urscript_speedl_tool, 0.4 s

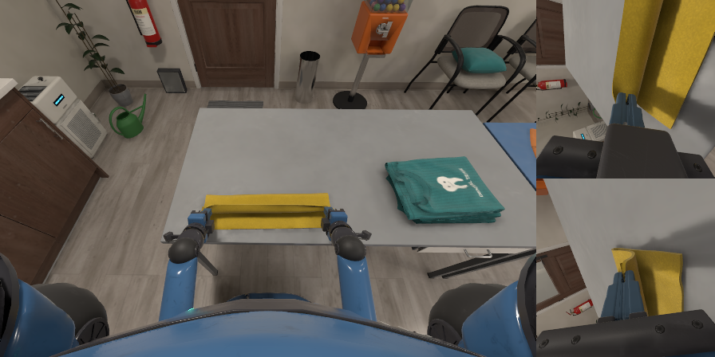R 222 728 347, 0 60 80, -1 80 -60, 3. L -223 727 341, 1 60 80, -1 80 -60, 2. Base. Head 0 56. Camera 1565, 0 83 56, 100 0 0

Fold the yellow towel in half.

speedl(in_tool([0.002, 0.054, 0.004, 0.07, 0.00, -0.01]), a=5) # right
rq_move(255) # right
speedl(in_tool([0.000, 0.054, 0.003, 0.06, -0.01, -0.01]), a=5) # left
rq_move(255) # left
set_base([0.000, 0.000, 0.000])
set_head([0.00, 0.00])
